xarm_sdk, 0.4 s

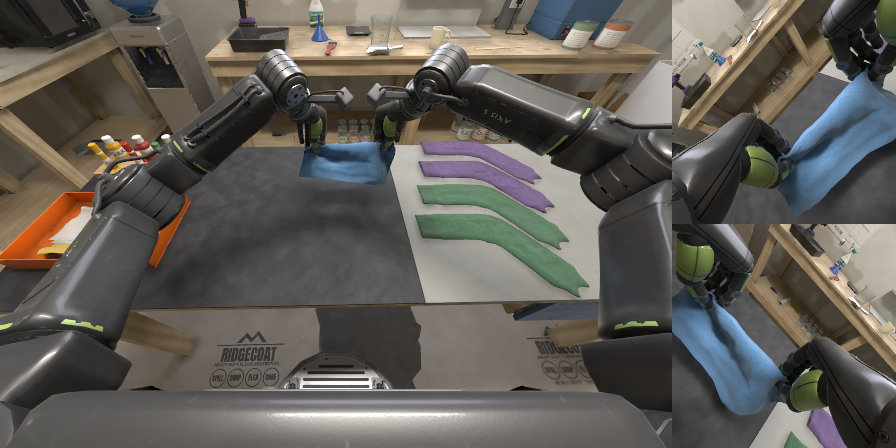R 606 -119 160, 1 2 -100, 95 31 1, 0, tips 16 44 122, 22 55 125, 4 54 124, -13 50 122, -27 52 110. L 612 47 154, 2 0 -100, -97 24 -2, 0, tips 16 -41 123, 21 -55 126, 4 -52 125, -13 -47 122, -28 -50 109. Base. Head 0 52. Camera 99 -1 494, 61 0 -79, 0 -100 0
right.set_servo_cartesian([605.7, -119.4, 160.5, 179.4, -0.9, 107.8])
right.set_gripper_position(0)
right.move_thumb(15.5, 43.9, 121.9)
right.move_index(21.9, 55.1, 125.5)
right.move_middle(3.6, 54.2, 123.7)
right.move_ring(-12.6, 50.2, 121.8)
right.move_little(-27.4, 52.5, 109.5)
left.set_servo_cartesian([612.0, 47.2, 153.6, -179.1, 0.3, -104.0])
left.set_gripper_position(0)
left.move_thumb(16.2, -41.4, 122.9)
left.move_index(21.4, -55.4, 125.5)
left.move_middle(3.8, -52.0, 125.0)
left.move_ring(-12.5, -47.5, 121.9)
left.move_little(-27.5, -50.2, 109.1)
base.move(0.0, 0.0, 0.0)
head.move(0.0, 52.1)

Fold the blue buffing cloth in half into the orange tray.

right.set_servo_cartesian([563.5, -89.6, 165.0, 179.6, -0.5, 108.2])
right.set_gripper_position(3)
right.move_thumb(17.2, 53.9, 117.9)
right.move_index(20.6, 45.9, 122.1)
right.move_middle(3.8, 52.7, 123.0)
right.move_ring(-12.6, 50.8, 121.7)
right.move_little(-27.3, 52.5, 109.6)
left.set_servo_cartesian([568.7, 77.8, 158.2, -179.5, 0.1, -103.4])
left.move_thumb(16.9, -54.1, 117.9)
left.move_index(20.4, -45.4, 121.6)
left.move_middle(4.4, -48.5, 123.1)
left.move_ring(-12.5, -47.4, 122.0)
left.move_little(-27.9, -50.7, 109.1)
head.move(0.1, 52.1)
